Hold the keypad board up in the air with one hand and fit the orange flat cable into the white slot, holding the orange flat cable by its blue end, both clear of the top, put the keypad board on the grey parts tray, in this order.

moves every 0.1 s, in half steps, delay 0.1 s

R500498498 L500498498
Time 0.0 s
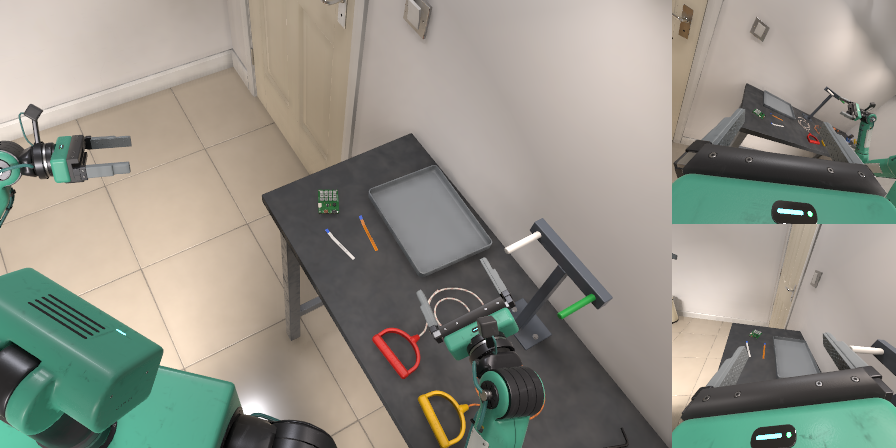C557 R554719370475518595585457530110e551780260 L407721437597511522524459412110e308771367

R500494498 L500494498
R500482498e500482500 L498482498e500484500
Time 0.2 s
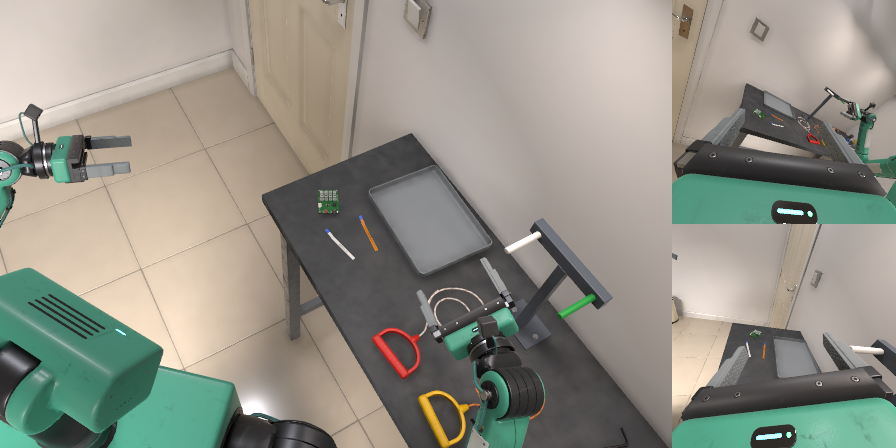C557 R554719370475518595585457530110e551779260 L407721437597511522524459412110e308771367

R498464498e498466500 L498466498e502466498
R497452496e500454502 L497452496e500454502
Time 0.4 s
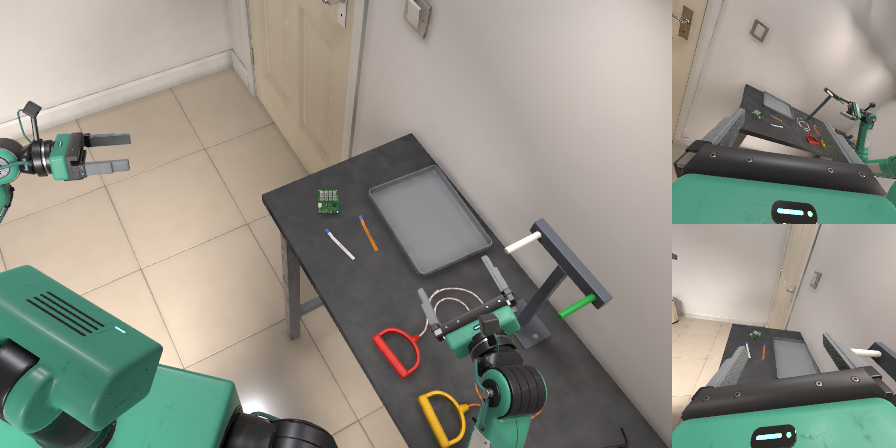C557 R554716370475518595585457530110e551778260 L407718437597511522524459412110e308770367

R497446496e508452503 L499446496e501452506
R500448498e508452503 L500450498e501454506
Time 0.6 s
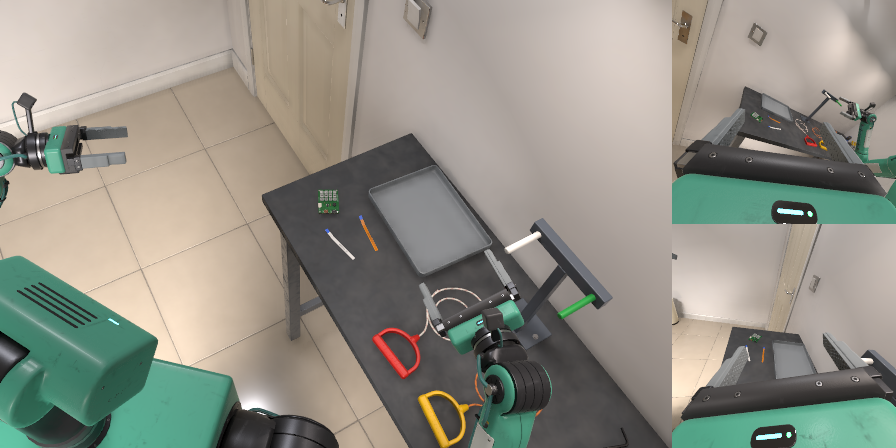C557 R554711370475518595585457530110e551773260 L407713436597511522524459412110e308765367

R500454498e502456502 L500456498e500458502
R500458498e500460500 L498458498e502460502
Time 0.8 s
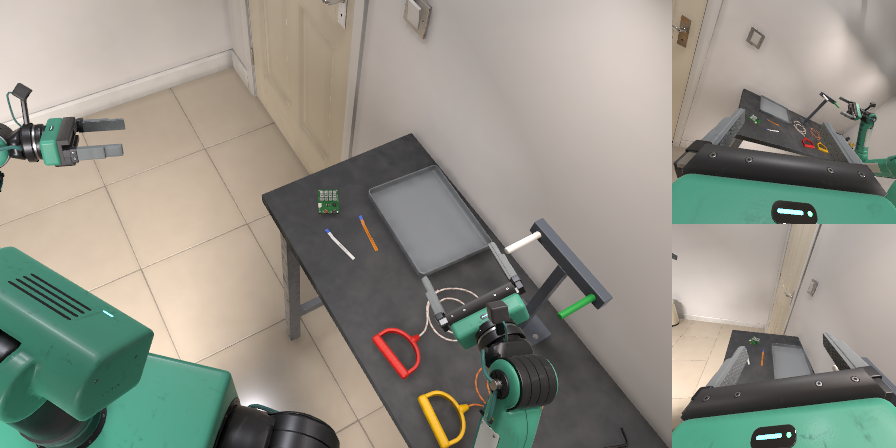C557 R554705370475518595585457530110e552767261 L407707437597511522524459412110e308759368

R498458498e500460500 L498456498e502460502
R498462498e496462499 L500460498e502462500
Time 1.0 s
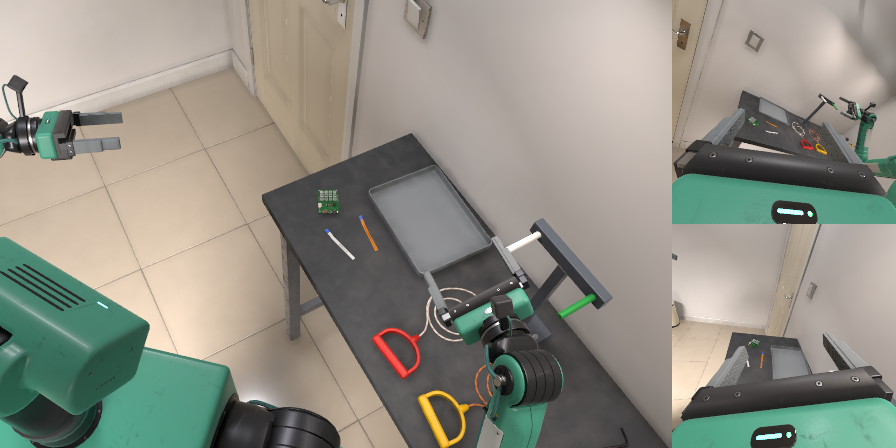C557 R554701370475518595585457530110e552763261 L407703437597511522524459412110e308755368

R500474498e490470497 L500474498e501468494
Re494486497
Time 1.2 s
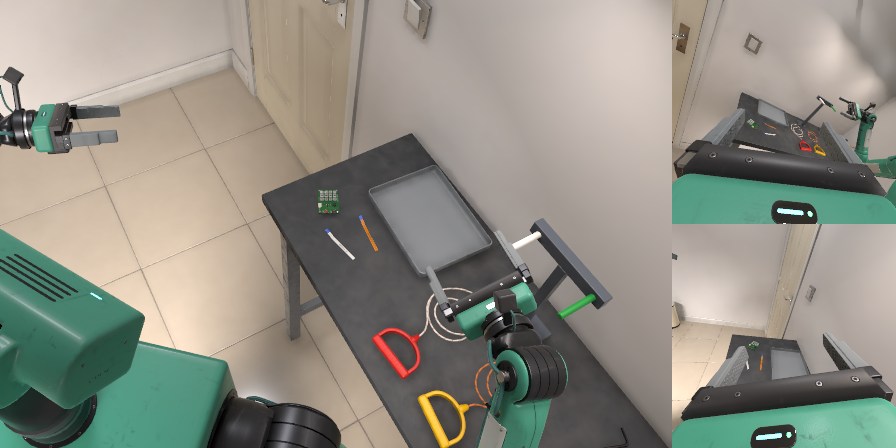C557 R554697370475518595585457530110e552759261 L407699437597511522524459412110e308751368

hold
hold
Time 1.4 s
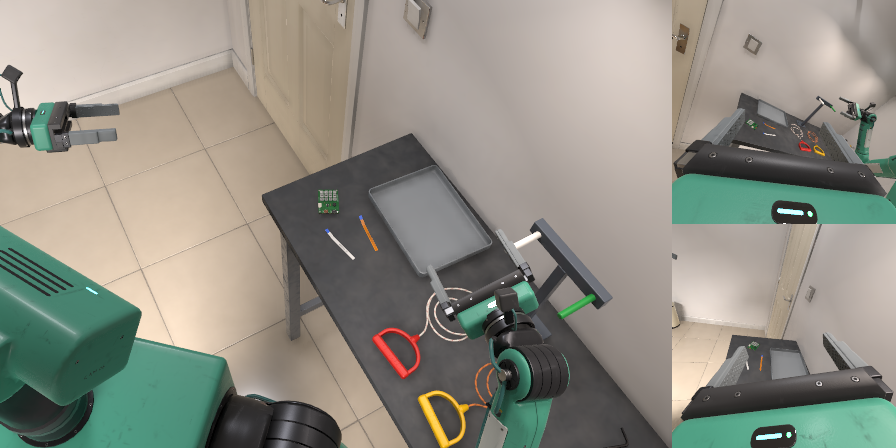C557 R554697370475518595585457530110e550757260 L407699436597511522524459412110e308748367

hold
hold
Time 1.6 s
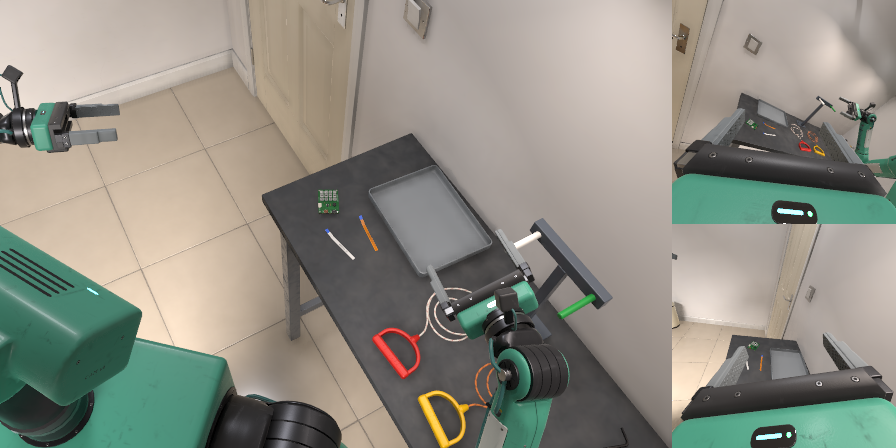C557 R554697370475518595585457530110e551757260 L407699437597511522524459412110e308749367

R493496505498502500462
R486494518496504503500
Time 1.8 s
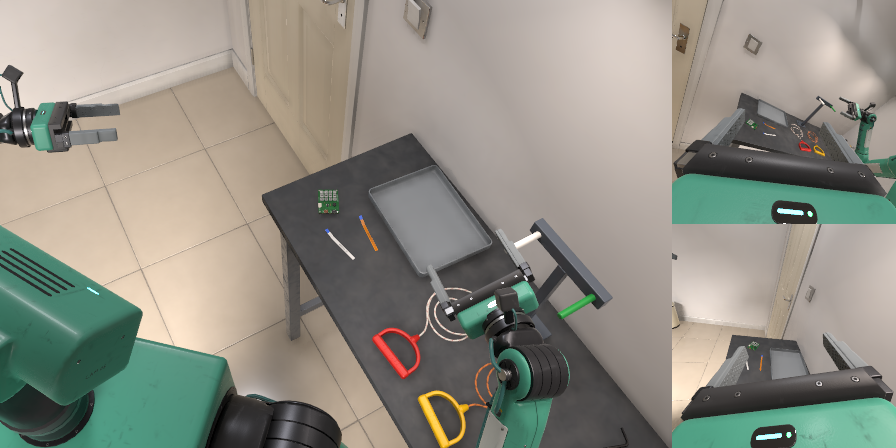C557 R554697370476519595585457530109e551757260 L407699437597511522524459412110e308749367

R477492538490506503500
R469492555487508506500
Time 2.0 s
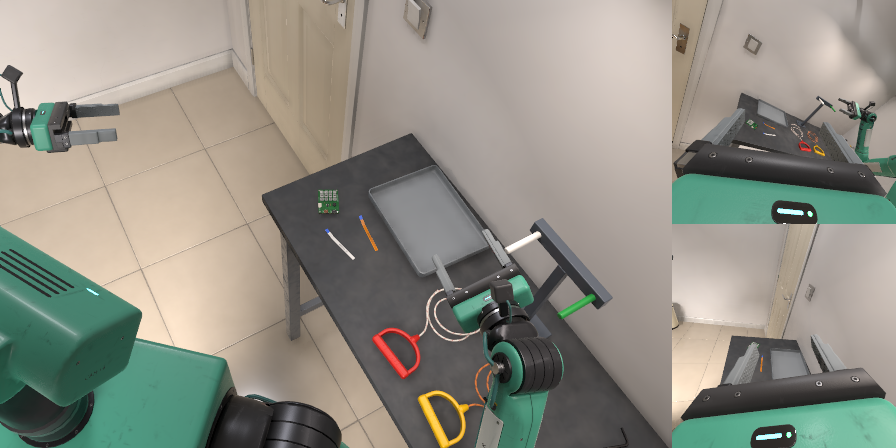C557 R552696374477520595586459530072e553756261 L407698436597511522524459412110e308749367

R459494570483510506500
R453498579481512507500
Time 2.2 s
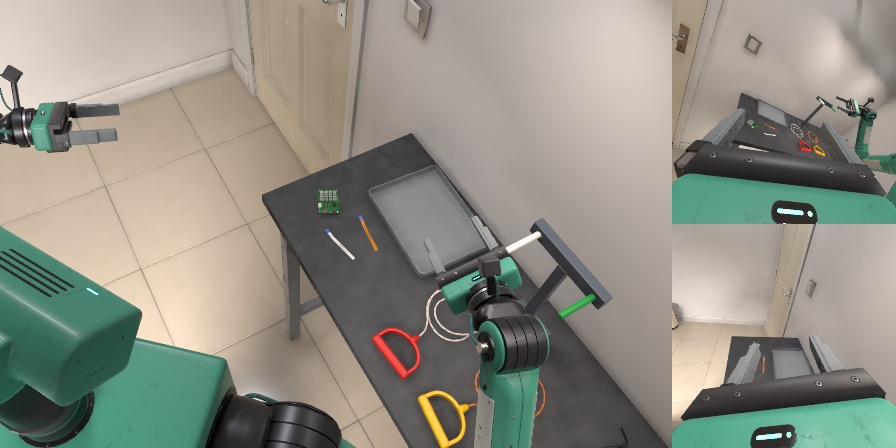C557 R549696381479525595588463529072e559750264 L407699437597511522524459412110e308749367

R449506582479514509500
R449516580479514509500e569410577
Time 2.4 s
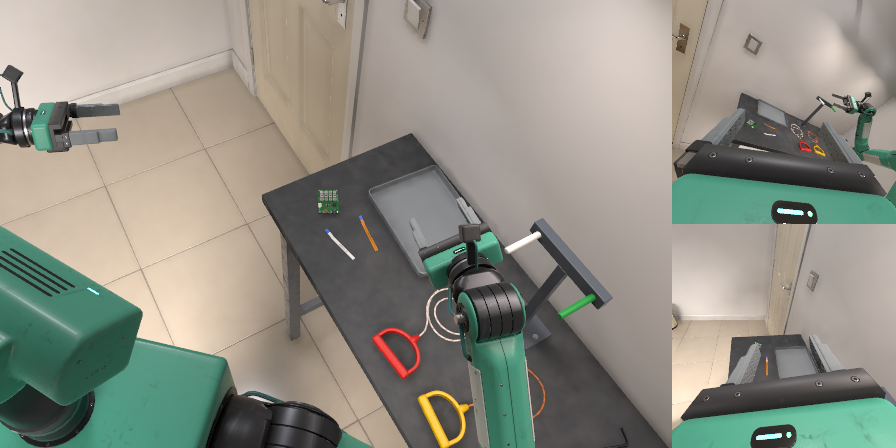C557 R543696390483532593590467528072e568741269 L407699437597511522524459412110e308749367

R454526575481514509500e548430586
R457532569481512509500e524466596
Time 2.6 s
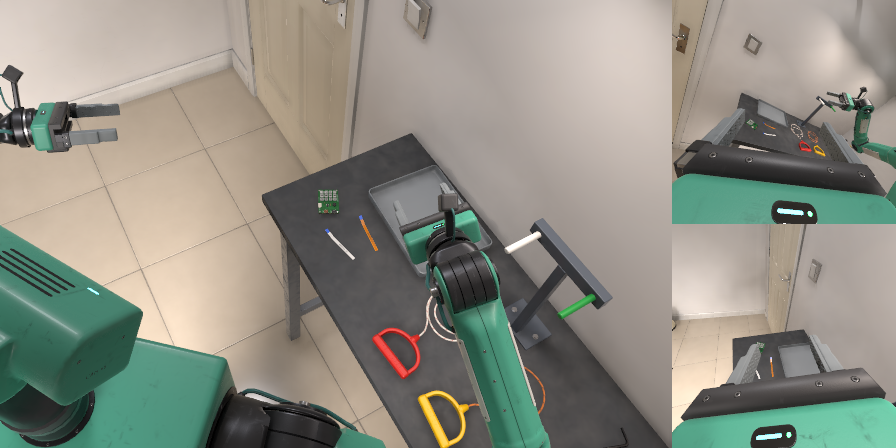C557 R538699399487539591593473525072e576732278 L407699437597511522524459412110e308749367

R457542567481512509500e497506607
R455552567481512507500
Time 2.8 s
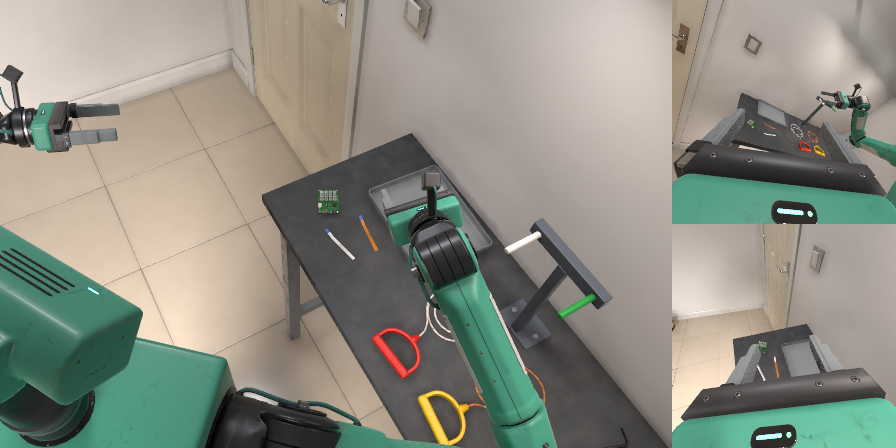C557 R534703407489545589595477523072e579727288 L407698437597511522524459412110e308749367

R453562567483510506500
R452566563483510506500
